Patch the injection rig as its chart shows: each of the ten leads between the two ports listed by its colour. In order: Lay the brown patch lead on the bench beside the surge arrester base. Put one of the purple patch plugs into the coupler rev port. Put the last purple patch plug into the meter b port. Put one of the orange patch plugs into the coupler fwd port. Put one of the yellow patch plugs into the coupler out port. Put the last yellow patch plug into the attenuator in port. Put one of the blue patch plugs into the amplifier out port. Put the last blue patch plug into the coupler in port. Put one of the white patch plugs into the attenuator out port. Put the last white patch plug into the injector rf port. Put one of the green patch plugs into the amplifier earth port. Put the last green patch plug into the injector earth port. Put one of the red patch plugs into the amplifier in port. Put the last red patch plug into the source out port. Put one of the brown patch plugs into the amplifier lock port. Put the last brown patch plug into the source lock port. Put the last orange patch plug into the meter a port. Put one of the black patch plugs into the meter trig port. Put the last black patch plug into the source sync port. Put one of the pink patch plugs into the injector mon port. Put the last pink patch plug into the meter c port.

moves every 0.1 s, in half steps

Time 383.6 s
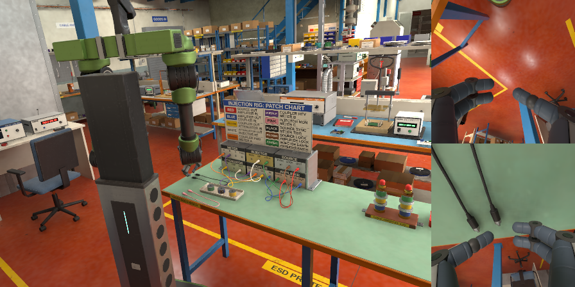C519 R441697689479596518433500425027t500478629i512522631m488522630e457622584 L357672686498596527400500492027t500523629i512479631m488479631e349621590

R522520496499482498500
R530522495499478498500
R528530494500480500500
R519534495500486500500
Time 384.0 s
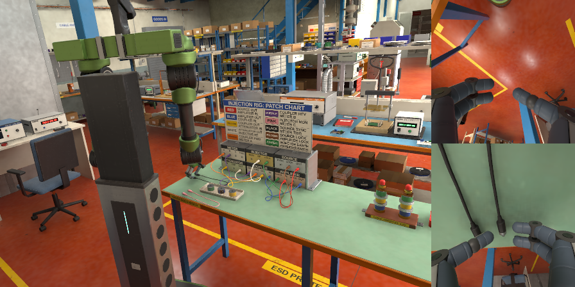C519 R445702689478596515442500418027t500478629i512522631m488522630e457622584 L357672686498596527400500492027t500523629i512479631m488479631e349621590

R509530497
R504522499
hold
hold
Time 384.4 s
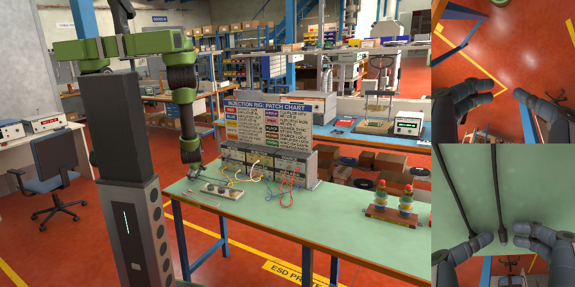C519 R446705689477596515444500417027t500478629i512522630m488522630e458622585 L357672686498596527400500492027t500523629i512479631m488479631e349621590

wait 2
R501502497
Ri500499501
Rt500505500i500495500m500495500
hold
